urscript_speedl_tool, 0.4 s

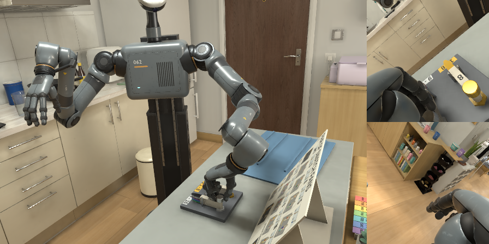R -470 272 900, 1 100 0, -9 0 -100, 96, tips 17 -13 122, 29 106 123, 6 107 125, -18 107 121. L 79 530 755, 0 100 -1, 85 0 -53, 16, tips 17 -31 123, 25 -63 125, 6 -65 125, -14 -43 56. Base. Camera 596, -3 34 94, 100 7 0

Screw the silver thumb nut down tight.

speedl(in_tool([0.000, 0.000, 0.000, 0.00, 0.00, 0.00]), a=5) # right
rq_move(0) # right
set_thumb([0.000, 0.000, 0.000]) # right
set_index([0.000, 0.000, 0.000]) # right
set_middle([0.000, 0.000, 0.000]) # right
set_ring([0.000, 0.000, 0.000]) # right
speedl(in_tool([0.000, 0.001, -0.004, -0.01, 0.01, -1.15]), a=5) # left
rq_move(199) # left
set_thumb([0.000, 0.018, 0.003]) # left
set_index([0.000, -0.012, 0.003]) # left
set_middle([0.000, -0.011, 0.003]) # left
set_ring([0.000, 0.000, 0.000]) # left
set_base([0.000, 0.000, 0.000])
